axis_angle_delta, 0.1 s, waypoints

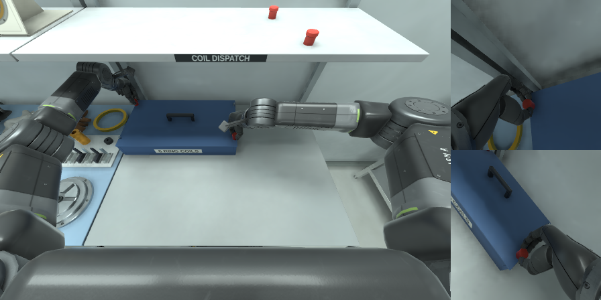R 472 -40 102, 0 2 -100, 93 38 1, 16, tips 14 31 124, 23 62 125, 5 61 124, -10 43 57, -22 42 51. L 684 440 102, 2 -6 -100, -96 -27 0, 16, tips 14 -31 124, 24 -61 125, 6 -64 125, -10 -43 56, -22 -42 51. Base. Head 0 54. Camera 84 1 574, 55 0 -84, 0 -100 0

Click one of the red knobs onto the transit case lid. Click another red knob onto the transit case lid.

right position: 0.0 0.0 -0.2; gripper: 0.1; thumb: 0.6 3.2 -1.4; index: -0.1 -1.7 -0.6; middle: 0.1 -1.3 -0.6; ring: 0.0 0.0 0.0; little: 0.0 0.0 0.1
left position: 0.0 0.0 -0.4; gripper: 0.2; thumb: 0.3 -2.5 -0.9; index: -0.2 0.9 -0.3; middle: 0.0 1.5 -0.6; ring: 0.0 0.0 0.0; little: 0.1 0.1 0.1
base: 0.0 0.0 0.0
head: -0.7 -0.2
